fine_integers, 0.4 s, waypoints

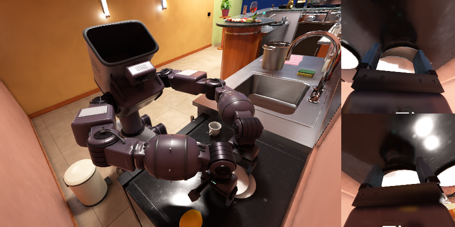R 899 -161 36, 1 5 -100, -100 0 -1, 80. L 899 -14 34, 1 -6 -100, 100 0 1, 80. Camera 1024 -446 570, -61 54 -58, 71 70 -9
89903,-16079,3578,-21911,21942,487,8032,89940,-1406,3426,21925,21874,-525,8028

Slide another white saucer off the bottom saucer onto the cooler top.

76701,-24863,4377,-21887,21898,590,8000,76552,-10918,4118,21888,21714,-666,8000
